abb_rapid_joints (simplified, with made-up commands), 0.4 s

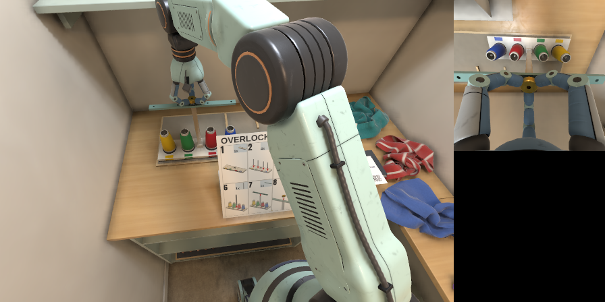R joints -24 38 61 -1 77 -36, 564 248 271, -1 1 -100, 50 87 0, 21, tips 0 -19 132, 16 8 132, -16 8 132. Torso joints 315. Base. Camera 41 201 707, 58 -7 -81, -12 -99 0
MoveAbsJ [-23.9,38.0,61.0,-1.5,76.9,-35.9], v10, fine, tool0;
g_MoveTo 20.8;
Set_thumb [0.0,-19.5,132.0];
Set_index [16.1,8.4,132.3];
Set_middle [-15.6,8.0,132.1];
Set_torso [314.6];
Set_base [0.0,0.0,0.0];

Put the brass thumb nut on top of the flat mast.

MoveAbsJ [-23.9,38.0,61.7,-1.5,76.2,-35.9], v20, fine, tool0;
g_MoveTo 6.4;
Set_thumb [0.0,-15.1,129.7];
Set_index [8.6,4.6,127.8];
Set_middle [-8.3,4.3,127.8];
Set_base [-0.1,0.1,0.0];
